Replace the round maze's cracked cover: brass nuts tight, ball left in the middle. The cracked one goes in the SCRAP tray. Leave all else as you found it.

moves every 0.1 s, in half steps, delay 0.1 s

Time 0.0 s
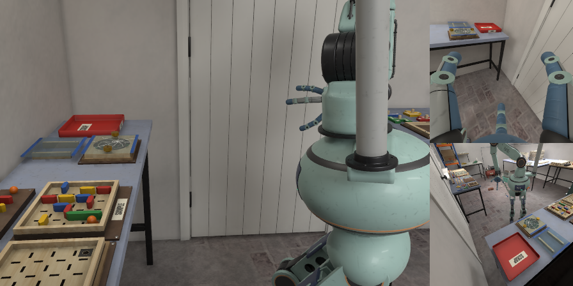C520 R573576549414529541550536579142t500418647i571541647m429541647e617471529

hold
B501499500
B503496500
B505492500
B507488500
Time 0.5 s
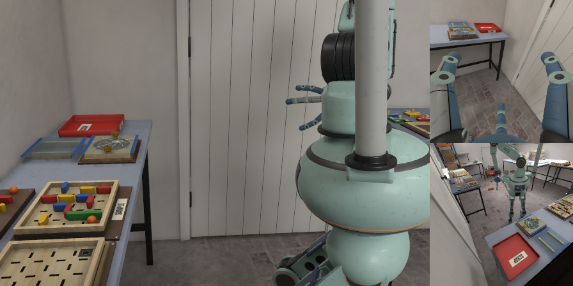C520 R572576551414529541550536579142t500418647i571541647m429541647e617471530

B510485500
B513481499
B515478499
B516475500
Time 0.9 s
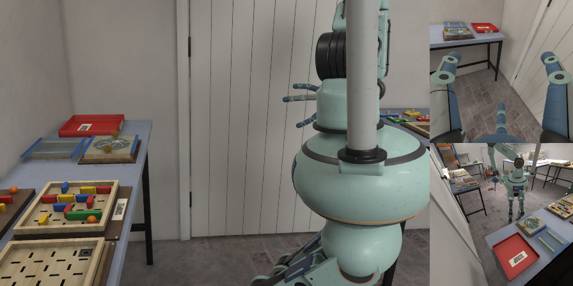C520 R571576561414529542550536578142t500418647i571541647m429541647e615471541

B518471500
B520469499
B522468499
B523466500
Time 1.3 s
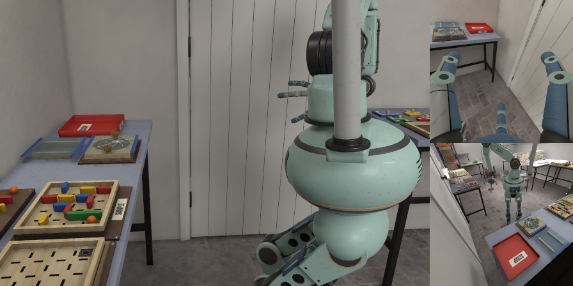C520 R569576577414529542550536578142t500418647i571541647m429541647e613471556

B524463500
B524463499
B524462499
B525462499
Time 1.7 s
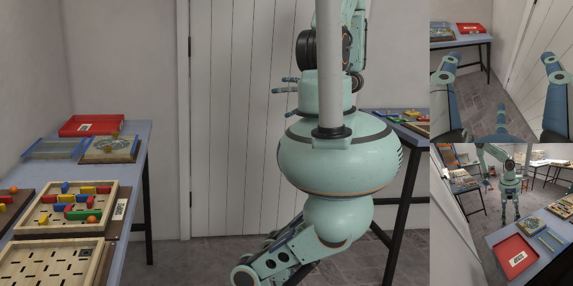C520 R567576596414529542550536578142t500418647i571541647m429541647e610471576

B524463499
B525462499
B524464500
B523465500
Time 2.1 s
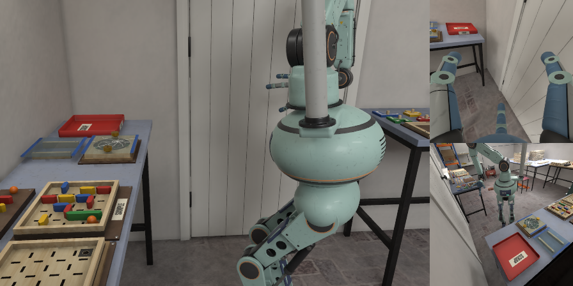C520 R564576614414529542551536578142t500418647i571541647m429541647e609471591

B522467499
B520468499
B519471500
B517474500
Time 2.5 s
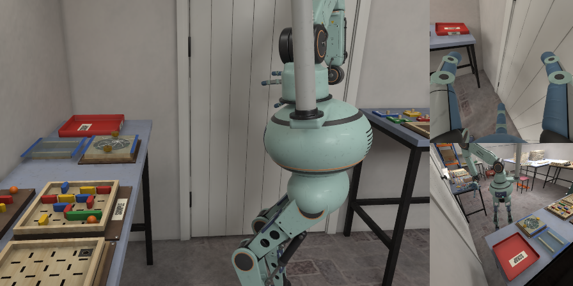C520 R562576632414529542551536578142t500418647i571541647m429541647e606471612

B515477499
B513480499
B511483500
B509487500
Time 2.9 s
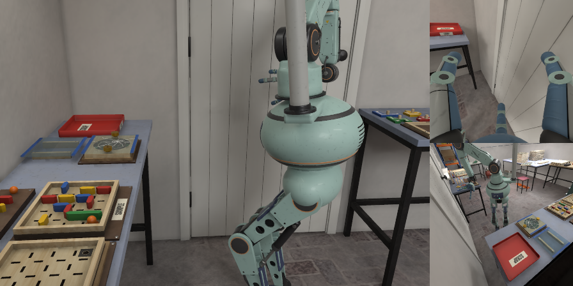C520 R561576643414529542551536578142t500418647i571541647m429541647e604471622

B506491500
B504494500
hold
hold
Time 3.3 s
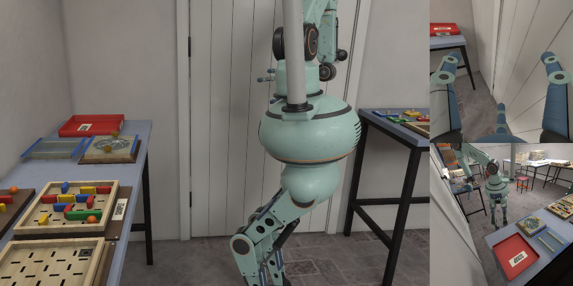C520 R560576647414529542551536578142t500418647i571541647m429541647e604471626

hold
hold
hold
R485502494494494501500t500502500i498499500m502499500
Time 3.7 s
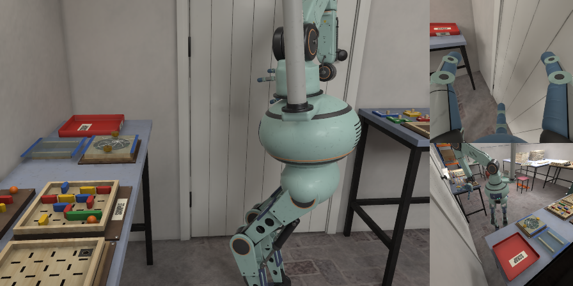C520 R560576646414529542551536578142t500418647i571541647m429541647e604471626

R466502488485486503500t500512500i490494500m510494500
R439504480475474502500i490494500m510494500
R416506473465464502500t500510499i491495499m509495499
R405506466457458500500t500507499i491495499m509495499
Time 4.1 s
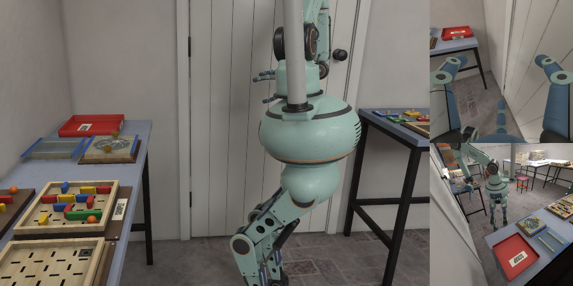C520 R547577641408533520536552578123t500430647i560535647m440535647e592470630

R404508464455456498500t500506500i490495500m510495500
R406506460456456494500t500506500i489494500m511494500
R407504456456458488500t500506500i489494500m511494500
R411502451457460480500t500507500i490494500m510494500
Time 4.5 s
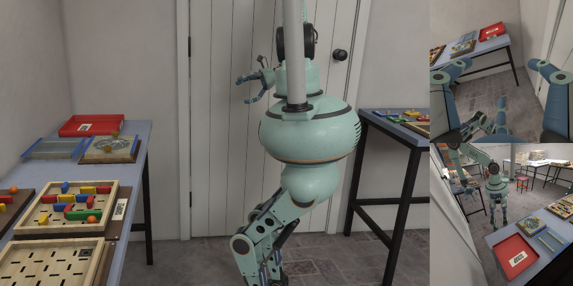C520 R529578633409537483517573567102t500437646i549529647m451529647e576470633

R412502445461460475500t500508500i490494500m510494500
R417500442464460469500t500508500i490494500m510494500
R422498439465460465500t500509500i490494500m510494500
R426498438472464461500t500509500i490494500m510494500
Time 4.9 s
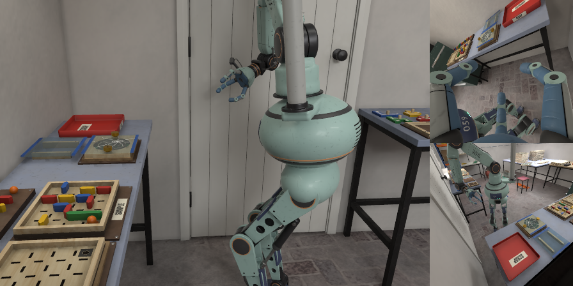C520 R508579617433544441517587545075t500448646i536521647m464521647e547468629

R426500436480464454500t500511500i490494500m510494500
R429500435485466449500t500512500i490494500m510494500
R429498435489468448500t500512500i496497500m504497500
R427498432498472446500t500512500i496497500m504497500
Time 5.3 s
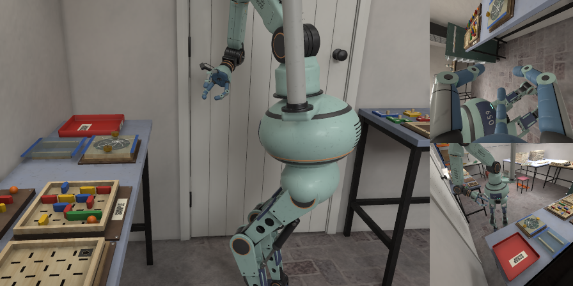C520 R493579602470554421538583542049t500462647i525515647m474515647e526466617

R425498432509474445500t500509500i499500500m501500500
R421498433519478445500t500502499i493496498m507497498
R419498434527482447500t500504500i498499500m502499500
R415496433535490453500t500502499i497498499m503498499
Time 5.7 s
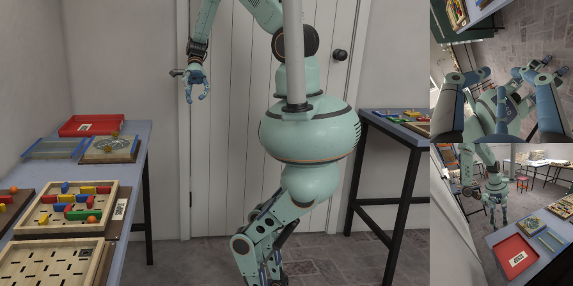C520 R477579587510568427558555560037t500470646i521512646m479513646e510465601

R410498434543498463500t500506499i495497498m505497498
R408498436547504472500t500500501i499500500m501500500
R409498440548508478500t500502500i497498499m503498499
R407498442546516486500t500500501i504502502m496502502
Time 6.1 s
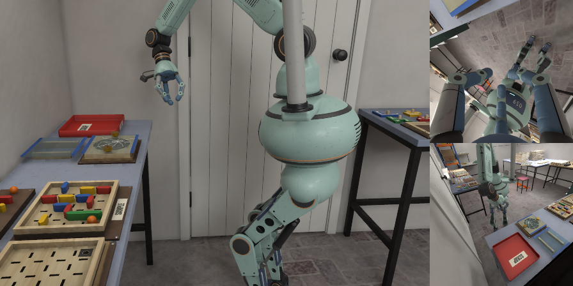C520 R458579574528584454568517572032t500473646i519511645m481511645e500465583

R406498446546524496500
R404498452544528504500
R403498457543532510500
R399500465540540515500
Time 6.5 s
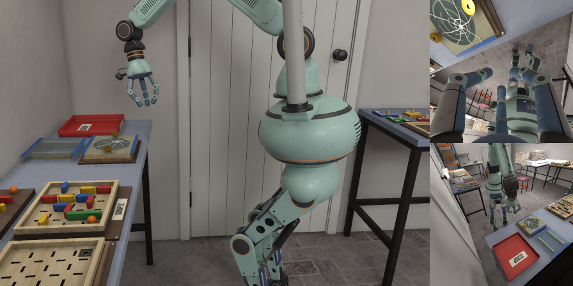C520 R436578563521596480581495558036t500474647i522513647m478513647e494468570

R402506472536546523500
R412528480529544525500
R431550486522536521500
R456552494513522513500
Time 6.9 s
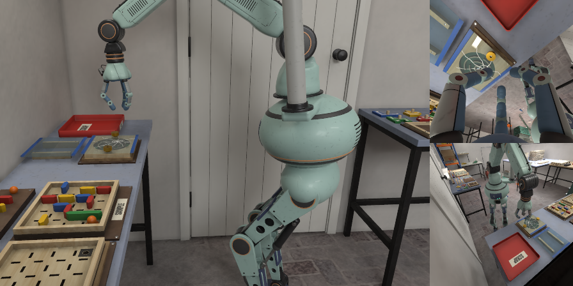C520 R417584558502600498595498530036t500474647i523513647m477513647e489475562

R484544500
R500526502
hold
R502500502
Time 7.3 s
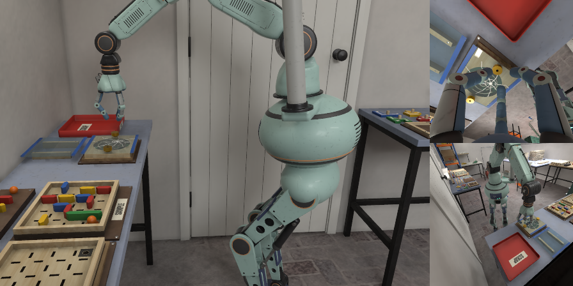C520 R414590558500600500596500526036t500474647i523513647m477513647e486478561

hold
hold
R500500500
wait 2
R502512492
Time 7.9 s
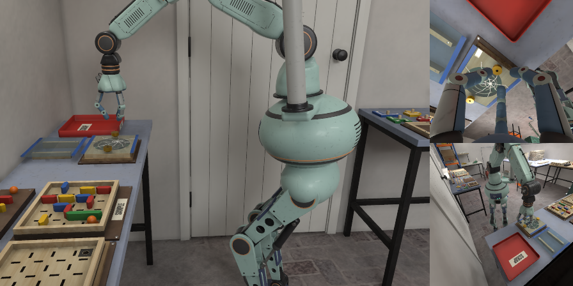C520 R414590558500600500596500526036t500474647i523513647m477513647e486478561

R502528484
R501542480
R500550482t500505500i495497500m505497500
R500546490
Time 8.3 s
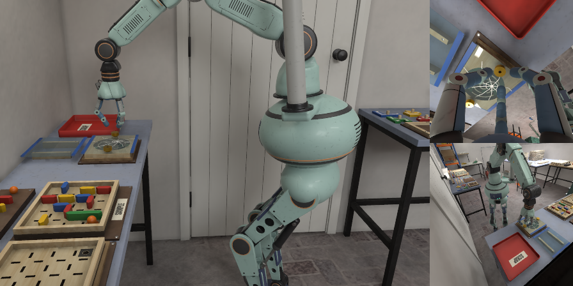C520 R415598554500600500596500526035t500475647i522512647m478513647e484483559

R500538498t500505500i495497500m505497500
R500522500t500505500i495497500m505497500
R500508500t500505500i495497500m505497500
Rt500501500i499500500m505497500
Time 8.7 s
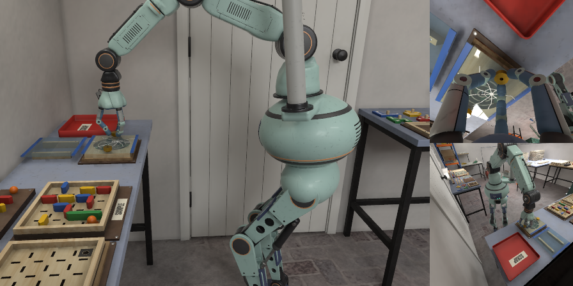C520 R415603554500600500596500526023t500481647i517510648m484509648e482486559

Rt500503499i495497498m504498498
Rt500506497i491495495m508496495
Rt500508496i488493494m510495494
Rt500506497i490495495m508496496
hold
R500500500500492500500
R500500500500454500500i491495496
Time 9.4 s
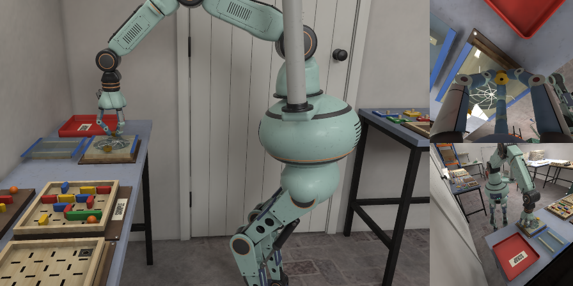C520 R415604554500600500596500529021t500481646i516510647m484508647e482486559

R500500500498412500500
R500500500498394500500
R500500500500388500500
R500500500500390500500t500507497i490493494m510496495
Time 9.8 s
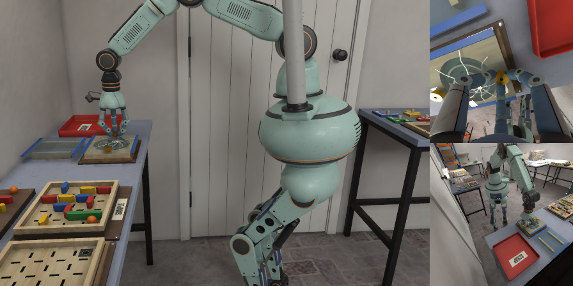C520 R415604554500600500552500586021t500481646i516510647m484508647e482486559

R500500500500388498500t500508497i489492494m512496495
R500500500500390498500i489491494
R500500498498390500500m512496494
R500498498498388500500m512495494
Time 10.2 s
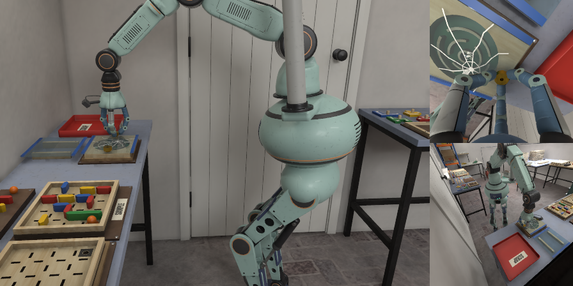C520 R415604554500600500481500598021t500482646i516510647m484509647e482486559

R500498500500390500500
R500500500500390500500
R500500498500390498500
R500500498500388498500
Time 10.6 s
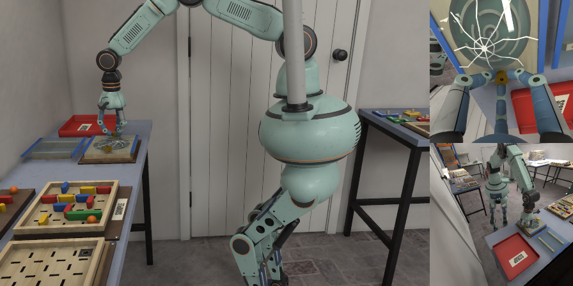C520 R415603554500600500409500542021t500482646i516510647m484509647e482486559

R500500498500390500500
R500498498498390500500
R500498498500388498500
R500500498500390498500
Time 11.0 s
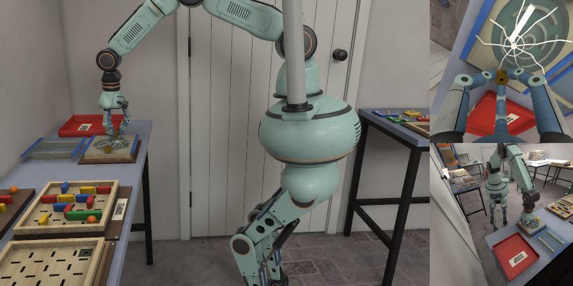C520 R415603554500600500405500470021t500482646i516509647m484509647e483486559

R500500498500390498500
R502500498500390500500m513496494
R502500498498388500500
R502498500500390498500
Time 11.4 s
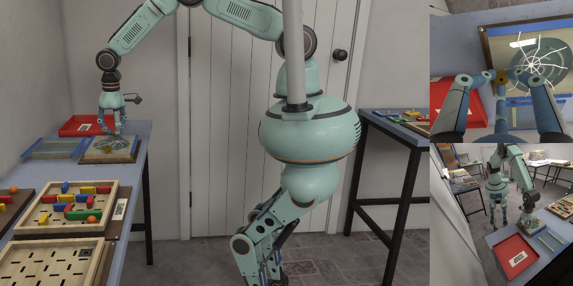C520 R415603554500600500459500409021t500481647i516509647m484508647e482486559

R500498500500392498500
R500500498500390500500
R502500500500388500500
R502498500500390500500
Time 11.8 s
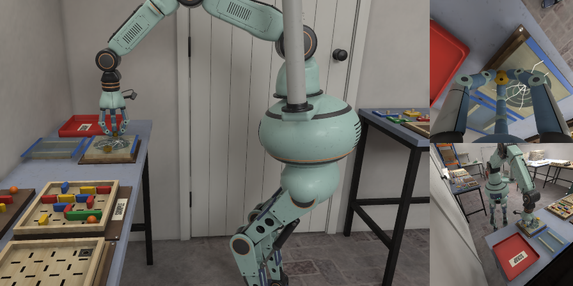C520 R415603554500600500550500413021t500481647i516509647m484508646e482486559

R500498500500390498500t500506497i492494496m510498496
R500498500500390498500t500502499i497498499m503499499
R500500500498398500500t500499500i501500500m499500500
R500500502498434500500t500497500i502501500m497501500
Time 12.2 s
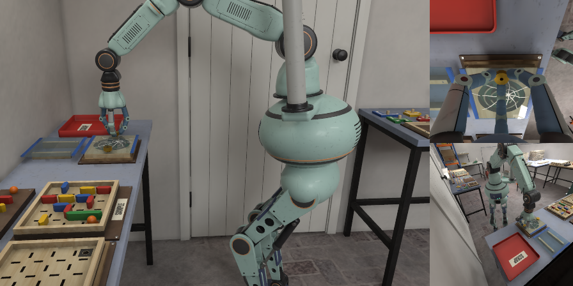C520 R415603554500600500595500468022t500481647i517510647m484509647e482486559

Rt500495500i504502500m496502500
R500500500
Rt500498500
R500500500500508500500m499502500
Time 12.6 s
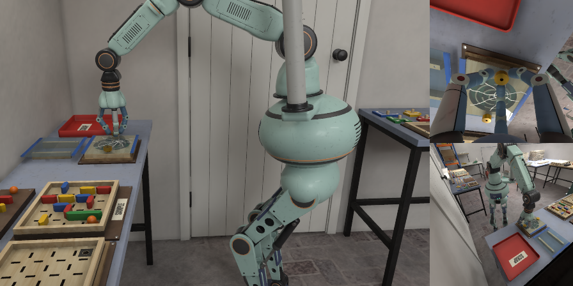C520 R415603554500600500599500487031t500476647i520512647m480510647e482486559

R500500500500550500500i500500499
R500498500502594502500
R500498500502614502500
R500498500500618500500
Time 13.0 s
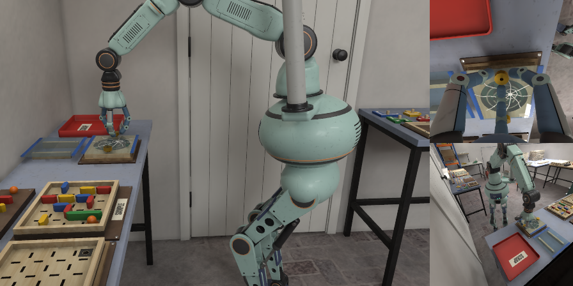C520 R415603554499600500575501434032t500476647i520512646m479512647e483486559

R500500500500618500500
R500500500500618500500
R500500500500620500500
R500500500500620500500
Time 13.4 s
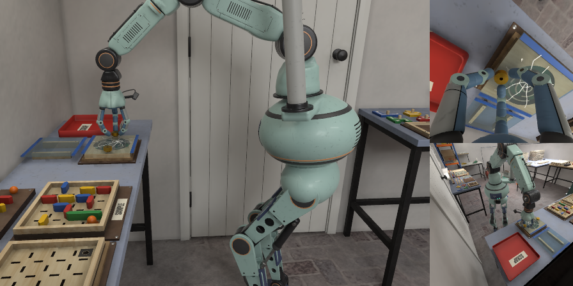C520 R415603554500600500495500400032t500476647i520512646m479512647e483486559

R500500500500620500500
R500500500500618500500
R500500500502620500500
R500500500502618500500
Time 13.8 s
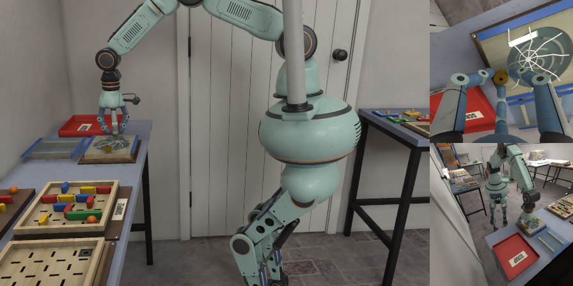C520 R415603554500600500418500442032t500476647i520512646m479512647e482486559

R500500500500618502500
R500500500500620502500
R500500500500616500500
R500500500500616500500
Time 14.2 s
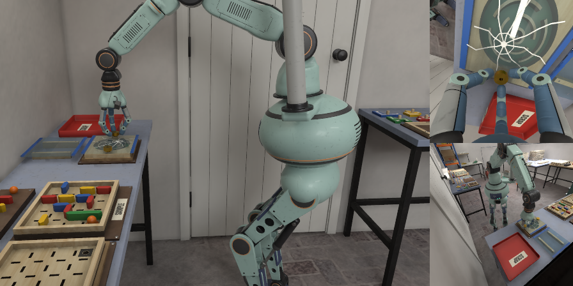C520 R415603554500600500404500529032t500476647i520512646m479512647e482486559

R500500500500616500500
R500500500502620502500
R500500500502618502500
R500500500500616500500
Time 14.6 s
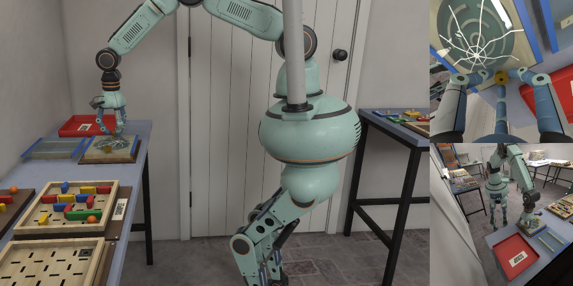C520 R415603554500600500462500592032t500476647i520512646m479512647e483486559

R500500500500620500500
R500500500500618500500
R500500500500620502500
R500502500502616502500t500505500i496498500m505497500
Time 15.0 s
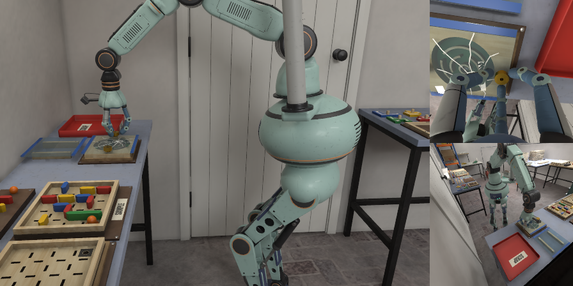C520 R415603554500600500549500587032t500476647i520512646m479512647e483486559

R500502500502620500500
R500502500500610500500t500505500m505497500
R500500500500568500500t500505500i496498500m501499500
Rt500502499i498499499m503498498
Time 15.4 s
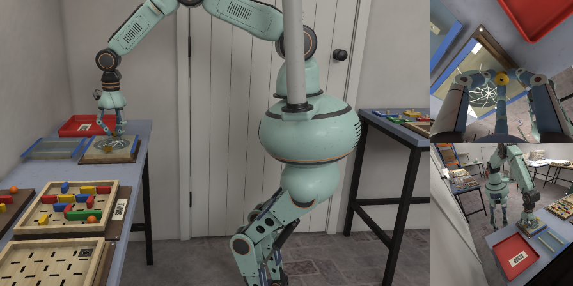C520 R415603554500600500595500531024t500481647i518510647m483510647e482486559

Rt500505497i494497497m507496496
R500500500500500500500t500506497i492496496m509495496
R500500500500492500500
R500498500500450500500m507496497
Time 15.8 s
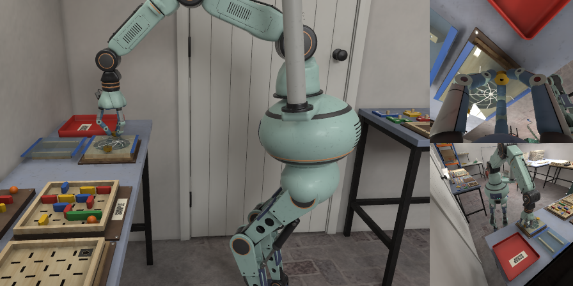C520 R415603554500600500595500532022t500481646i517509646m484509646e482486559

R500498500500406500500
R500498500500386500500t500506497m508496496
R500498500500384500500t500507497i492494496m510496496
R500500500498380500500t500508496i491494495m511496495
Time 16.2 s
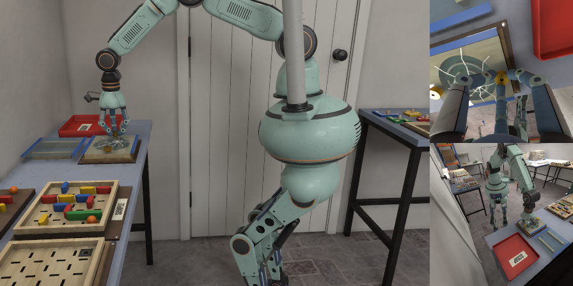C520 R415603554500600500554500584022t500481646i516510646m484508646e482486559

R500498500498380498500i490493495
R500498500500380498500m511496495
R500498500500380500500
R500498500498380500500
